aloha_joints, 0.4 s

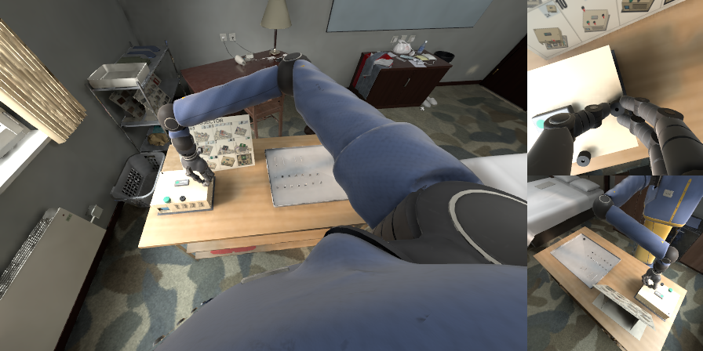R joints 86 19 -103 98 -77 -7 -61, 712 20 922, 0 -1 -100, -64 -77 0, 11, tips 0 -18 175, 15 17 177, -15 14 177. Torso joints 830. Base. Head -26 53. Camera 126 -36 1637, 54 -26 -80, -43 -90 0
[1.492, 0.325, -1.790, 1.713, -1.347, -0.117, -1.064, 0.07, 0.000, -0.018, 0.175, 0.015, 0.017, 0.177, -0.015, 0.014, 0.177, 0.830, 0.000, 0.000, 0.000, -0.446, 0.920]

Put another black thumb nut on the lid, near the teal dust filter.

[1.420, 0.336, -1.708, 1.700, -1.406, -0.178, -0.274, 0.00, 0.000, 0.002, 0.166, 0.015, -0.002, 0.169, -0.015, 0.000, 0.171, 0.838, 0.000, 0.000, 0.000, -0.445, 0.920]
